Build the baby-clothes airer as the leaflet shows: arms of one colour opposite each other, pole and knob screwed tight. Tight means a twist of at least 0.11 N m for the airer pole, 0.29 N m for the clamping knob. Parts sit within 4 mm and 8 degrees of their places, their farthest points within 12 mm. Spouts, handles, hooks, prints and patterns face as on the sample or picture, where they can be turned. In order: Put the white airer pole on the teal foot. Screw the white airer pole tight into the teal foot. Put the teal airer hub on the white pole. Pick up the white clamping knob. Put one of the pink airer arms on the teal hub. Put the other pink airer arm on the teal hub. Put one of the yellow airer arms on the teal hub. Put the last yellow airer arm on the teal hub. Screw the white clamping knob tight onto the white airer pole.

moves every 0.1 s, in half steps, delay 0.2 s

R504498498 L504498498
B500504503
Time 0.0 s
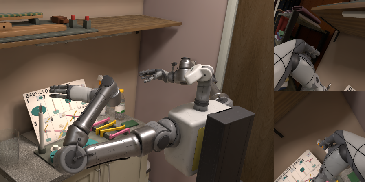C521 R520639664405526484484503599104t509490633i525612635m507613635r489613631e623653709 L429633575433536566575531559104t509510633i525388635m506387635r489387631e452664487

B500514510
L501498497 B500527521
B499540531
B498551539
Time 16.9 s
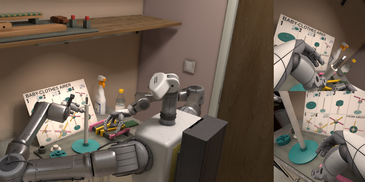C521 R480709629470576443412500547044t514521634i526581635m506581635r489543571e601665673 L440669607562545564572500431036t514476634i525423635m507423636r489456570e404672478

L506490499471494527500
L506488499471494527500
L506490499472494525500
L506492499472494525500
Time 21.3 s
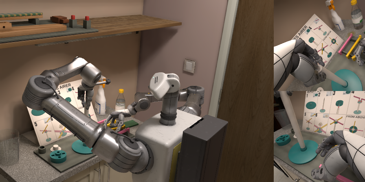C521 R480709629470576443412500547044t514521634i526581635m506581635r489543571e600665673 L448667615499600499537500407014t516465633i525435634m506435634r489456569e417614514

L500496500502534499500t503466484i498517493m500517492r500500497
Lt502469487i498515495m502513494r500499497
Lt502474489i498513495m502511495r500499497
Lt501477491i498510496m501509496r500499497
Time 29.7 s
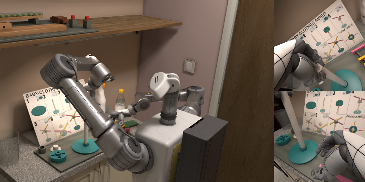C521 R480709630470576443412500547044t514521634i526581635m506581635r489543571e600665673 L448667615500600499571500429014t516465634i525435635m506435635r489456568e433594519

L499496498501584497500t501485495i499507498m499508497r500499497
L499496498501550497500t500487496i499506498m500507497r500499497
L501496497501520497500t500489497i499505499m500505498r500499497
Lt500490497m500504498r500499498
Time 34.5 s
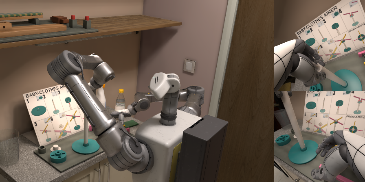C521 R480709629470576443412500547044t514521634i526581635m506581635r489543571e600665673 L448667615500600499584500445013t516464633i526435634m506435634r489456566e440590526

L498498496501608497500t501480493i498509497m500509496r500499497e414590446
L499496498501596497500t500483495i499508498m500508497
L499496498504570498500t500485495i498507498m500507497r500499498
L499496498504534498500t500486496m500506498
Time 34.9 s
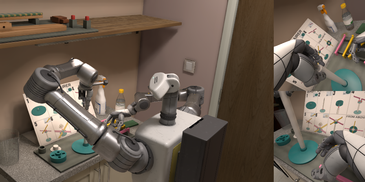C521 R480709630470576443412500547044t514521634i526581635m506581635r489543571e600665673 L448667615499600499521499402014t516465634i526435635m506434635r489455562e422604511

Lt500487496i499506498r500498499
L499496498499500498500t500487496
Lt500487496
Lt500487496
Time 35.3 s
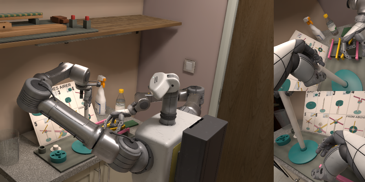C521 R480709630470576443412500547044t514521634i526581635m506581635r489543571e601665673 L448667615499600500498500400015t516465634i526435635m506434635r489454560e416613509

L501498497500498500500t500493498i499503499m500503499
L501498497500494500500t500499500i499500500m500500501
L501498497500478500500t500501500i500499500m500499500
L501498497500454500500i500499500
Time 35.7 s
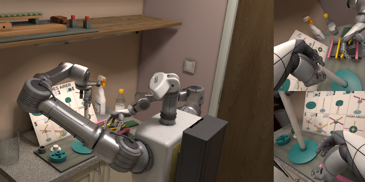C521 R480709630470576443412500547044t514521634i526581635m506581635r489543571e600665673 L448667615499600500499500400015t516466634i526435635m506434635r489453560e416613509

L501500497500430500500t500500499i500499500m500499500e551428522
L503498496500412500500t500501500i500499500m500498500
L503498496500402500500t499504500i500495500m500495500
L501498497501400502500t499505500i500493500m500494500r500502505
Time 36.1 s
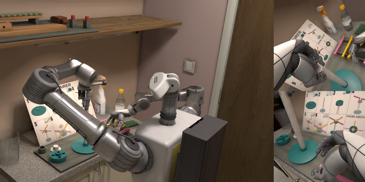C521 R480709630470576443412500547044t514521634i526581635m506581635r489543571e600665673 L448667615500600500535500406019t516468634i526433635m507433635r489453560e422604511

L499498498499400503500t499503500i500495500e584450577
L499498498499400503500r500501506
L501498497499400503500r500501506
L501498497499400503500r500501505
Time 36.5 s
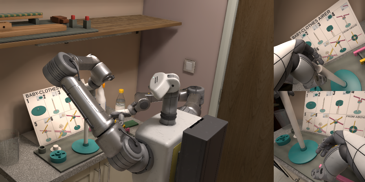C521 R480709630470576443412500547044t514521634i526581635m506581635r489543571e600665673 L448667615501600500587499451029t515472634i526427635m507427636r489455565e437591522

L500498496498398501500r500501504e562510583
L502500495498400501500r500501502
L503500496498406501500
L503500496500416500500
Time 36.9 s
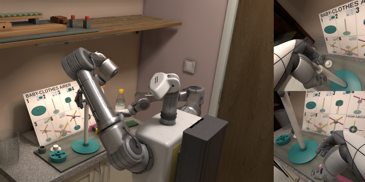C521 R480709630470576443412500547044t514521634i526581635m506581635r489543571e600665673 L448667615500600500598500519029t515472634i526427635m507426636r489456570e450589538

L501500497500440500500
L500500496500472500500
hold
hold
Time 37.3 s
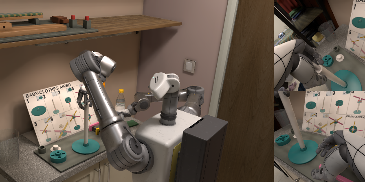C521 R480709630470576443412500547044t514521634i526581635m506581635r489543571e600665673 L448667615500600500576500565029t515472634i526427635m507426636r489457571e456595549

hold
L501498497500504500500t500497500i500503500m500504500
L501500497500508500500t501496500i500504500m500506500
L501498497500512500500t501496500i500504500
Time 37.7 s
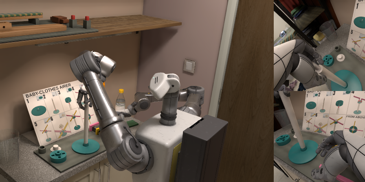C521 R480709630470576443412500547044t514521634i526581635m506581635r489543571e600665673 L448667615500600500576500565028t515471634i526427635m507427636r489457571e456595549

L501498497500520500500t501496500i500505500m500505499
L500498496500542500500i500504500
L500498496500568500500t500501500i499500500m500501500e483476461
L500498496500592500500t501485495i499506498m500507497r500500499
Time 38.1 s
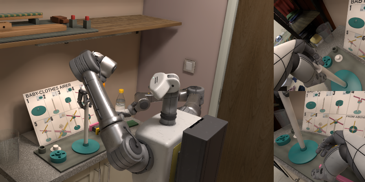C521 R480709630470576443412500547044t514521634i526581635m506581635r489543571e600665673 L448667615500600500586500551018t516467634i526433635m507433635r489457571e455593546

L500498496500606500500t503470488i498513495m499514494r500500497
L500498496500612500500t504463483i497518493m499518491e440490418
L498496496502614499500t504466484r500500497
L498496496501614497500t504466485m500517492r500500497
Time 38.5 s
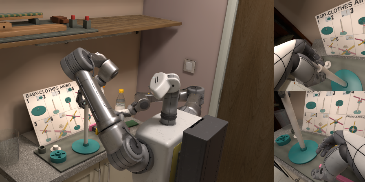C521 R480709630470576443412500547044t514521634i526581635m506581635r489543571e600665673 L448667615500600499598500483013t516465633i525435635m506435635r489457569e446589532

L498496496501614497500t503468486i498516494m500516492r500500497e408546416
L498496496502614499500t502471488i498515495m500515493r500500497
L501496497502612499500t502475490i499512496m500512494r500499497
L501496497501602497500t501479493i499510497m500511496r500499497
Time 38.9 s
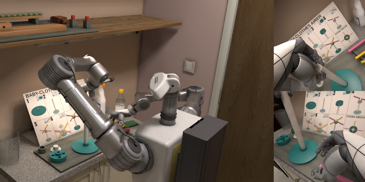C521 R480709630470576443412500547044t514521634i526581635m506581635r489543571e600665673 L448667615499600499563500423013t516464633i525434635m506435635r489457566e434593519

L499496498501584497500t500483494i499508497m500509496r500499497
L499496498503552496500t500485496i498507498m500508497
Lt500488496i499505498m500507497r500499498
Lt500488496m500506497
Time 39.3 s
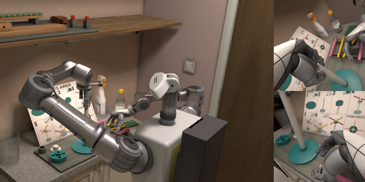C521 R480709630470576443412500547044t514521634i526581635m506581635r489543571e601665673 L448667615499600500500500400014t516465634i526434635m506435635r489455562e416613509

Lt500489496r500498499
Lt500491498i499504499m500505498
L501496497500496500500t500497500i500501500m500502500r500500501
L501496497500488500500t500500501i500499500m500499500r500501501
L503498496500466500500t500500499e526458507
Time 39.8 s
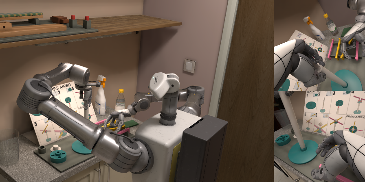C521 R480709630470576443412500547044t514521634i526581635m506581635r489543571e601665673 L448667615500600500499500400015t516466634i526434635m506435635r489454560e416614509

L501498497500442500500t500500499i500499500m500499500
L503498496498420501500t500500499i500498500m500499500
L503498496498408501500t500502500i500496500m500497500
L501498497501402502500t499505500i500495500m500493499r500501503
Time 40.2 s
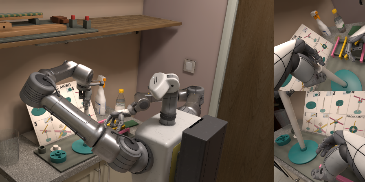C521 R480709630470576443412500547044t514521634i526581635m506581635r489543571e600665673 L448667615500600500521500402018t516468634i526433635m506433635r489455561e421606510

L499498498501400502500t499504500m500493499r500501506e584442573
L499498498499400503500m500496500r500501506
L501498497499398503500i500499501r500501506
L501500497499400503500r500501504
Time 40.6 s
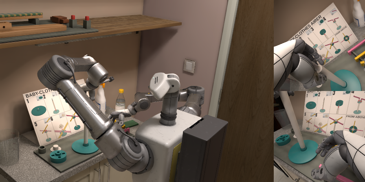C521 R480709630470576443412500547044t514521634i526581635m506581635r489543571e600665673 L448667615501600500577500436027t515471634i526428635m506427635r489456564e435592520

L500500496498400501500r500501503e564504582
L500500496498400501500r500500502
L503498496498402501500m501500500
L503500496498412501500
